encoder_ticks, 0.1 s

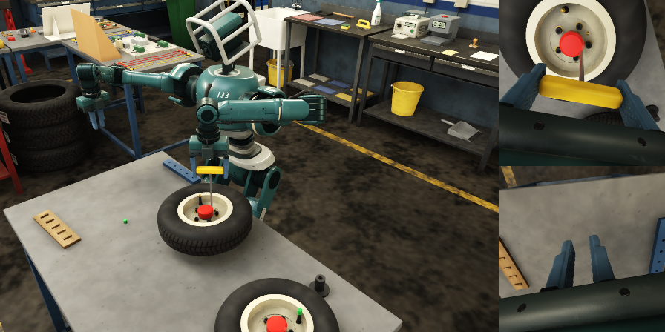R joints 93 64 -70 106 -82 111 135, 419 -322 243, 0 1 -100, -100 3 0, 20. L joints 135 55 -120 107 -65 91 83, 415 270 259, 0 0 -100, -60 80 0, 84. Torso joints 409. Base. Camera 1142 1002 922, -66 -53 -53, -63 78 1
3110,2778,1246,3249,1116,3309,3582,20,3584,2672,681,3269,1313,3082,2994,84,409,0,0,2048

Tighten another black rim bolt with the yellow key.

3110,2778,1246,3249,1116,3308,3581,20,3612,2679,642,3285,1322,3066,3306,75,409,0,0,2048
